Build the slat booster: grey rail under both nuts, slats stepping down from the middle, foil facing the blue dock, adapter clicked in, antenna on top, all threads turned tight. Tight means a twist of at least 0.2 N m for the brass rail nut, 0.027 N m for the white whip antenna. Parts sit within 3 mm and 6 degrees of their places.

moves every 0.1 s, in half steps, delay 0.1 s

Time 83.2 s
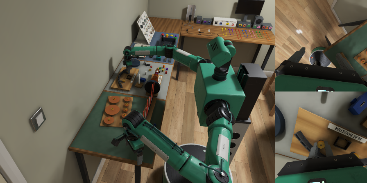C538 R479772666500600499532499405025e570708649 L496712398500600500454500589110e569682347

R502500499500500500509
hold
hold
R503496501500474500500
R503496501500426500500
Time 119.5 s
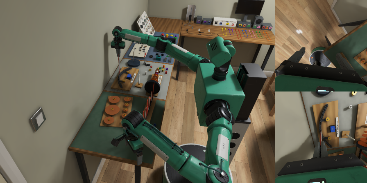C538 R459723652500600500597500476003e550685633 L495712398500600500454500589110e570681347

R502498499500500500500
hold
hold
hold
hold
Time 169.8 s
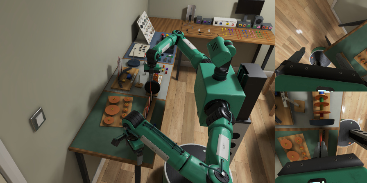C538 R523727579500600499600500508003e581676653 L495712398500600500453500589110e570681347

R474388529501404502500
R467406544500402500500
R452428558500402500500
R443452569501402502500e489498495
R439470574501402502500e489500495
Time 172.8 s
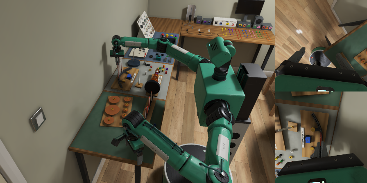C538 R458735638500600499400500495003e552687636 L496712398500600500454500589110e570681347

R503504501
hold
hold
hold
hold
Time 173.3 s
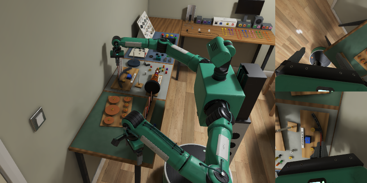C538 R458736638500600499400500495003e552688636 L496712398500600500454500589110e570681347

hold
hold
hold
R503506501
R504512499
R504516499
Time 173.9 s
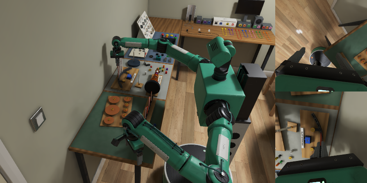C538 R458738638500600499400499495003e552689636 L496712398500600500454500589110e570681347

R503516501
R503510501500494500500
R503504501500490500500
hold
hold
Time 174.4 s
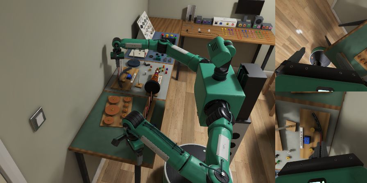C538 R458739638499600499400499491003e552689636 L496712398500600500454500589110e570681347

R503504501500498500510
R503504501500498500506
hold
hold
hold
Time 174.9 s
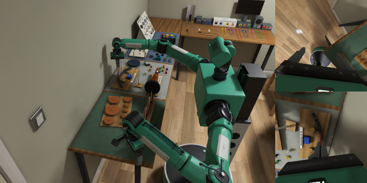C538 R458740638499600499400499490007e552690636 L496712398500600500454500589110e570681347

hold
R503494501
R503484501
R503474501
R504464499
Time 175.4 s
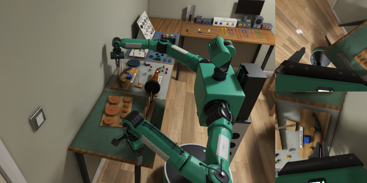C538 R458737639499600499400499490007e552689636 L496712398500600500454500589110e570681347

R505458497
R512462485500502500500
R524476467500504500528
R541492439500506500500
R558502414500510500500
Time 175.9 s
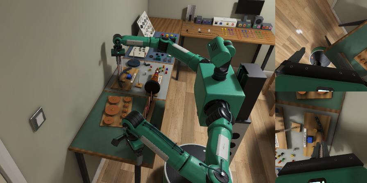C538 R464730629499600500400499494036e556686639 L496712398500600500454500589110e570681347

R568508400500510500500e536500529
R571508393497510499500e529498522
R571508393497512499500
R571510393499512498500
R571510393499510498500
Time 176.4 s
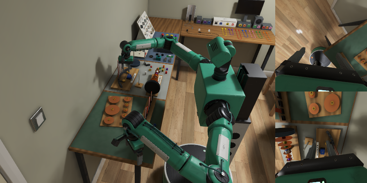C538 R481733603499600500400499503035e564686646 L496712398500600500453500589110e570681347

R571510393499510498500
R571508393497512499500
R569508391497512499500e481496486
R568510392500510500500e476490482
R569510394500510500500
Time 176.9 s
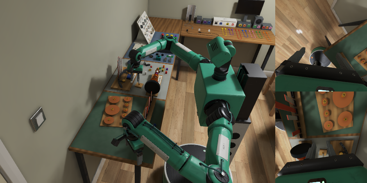C538 R499735574499600500401499513035e562685644 L496712398500600500454500589110e570681347

R571510393499512498500
R569508394499512498500
R567508398497510499500
R562506406497510499500
R551506428500508500500e460488457
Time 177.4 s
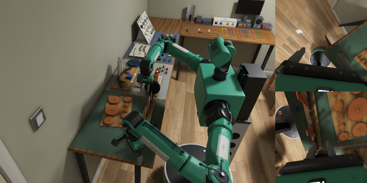C538 R516738546499600499403499524035e550684634 L496712398500600500454500589110e570681347

R534504453500504500500
R517500479
R506500494
hold
hold
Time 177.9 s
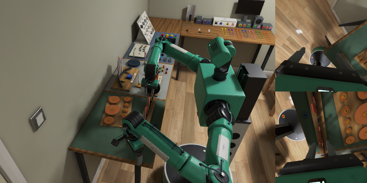C538 R521739539499600499403499525035e546683629 L496712398500600500454500589110e570681347

R503498501
hold
R503508501
R503526498500502500500
R503538498
R503540498
R503528501498500501465
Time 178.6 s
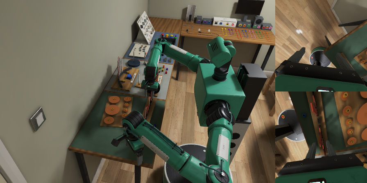C538 R521745538499600499404500526035e545686629 L496712398500600500453500589110e570681347

R504512502
hold
R501498502
R501488502
R501470502
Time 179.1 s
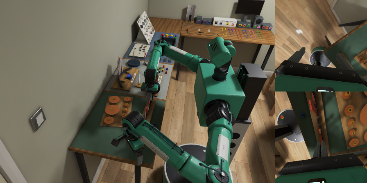C538 R521747538499600499404499526003e545687629 L496712398500600500454500589110e570681347

R492456506
R473454511500502500500
R458464538502506499500
R452476575500508500500
R455486609500510500500e559502559
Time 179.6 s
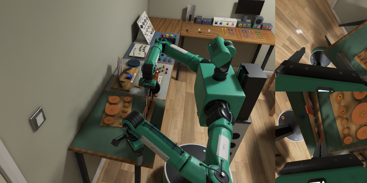C538 R514737544500600499404500529003e550684633 L495712398500600500454500589110e570681347

R462492624500512500500e568502563
R466494626500512500500
R465492624501510502500
R465492624501510502500
R466494626500510500500
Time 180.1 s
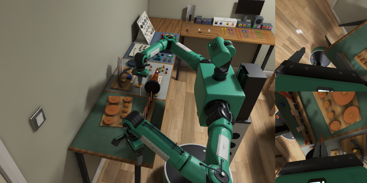C538 R503735577499600499408500538003e568686648 L496712398500600500453500589110e570681347

R468494625500510500500e544504526
R468494625503512501500e538498521
R465494624503512501500
R465494624500510500500
R465494624500510500500
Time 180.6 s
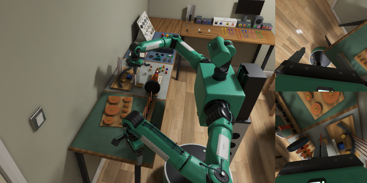C538 R494734611500600499412500548003e578687653 L496712398500600500454500589110e570681347

R467492623501512502500
R467492623501512502500
R465492624503510501500
R463494625503510501500e471490486
R464494623501510502500
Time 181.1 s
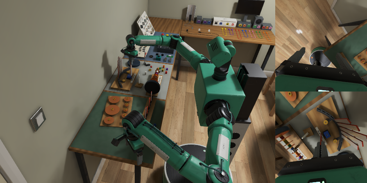C538 R483733649500600498418501557003e576687653 L496712398500600500454500589110e570681347

R457498608501510502500
R448512585
R444522557503504501500
R449526532
R464518512
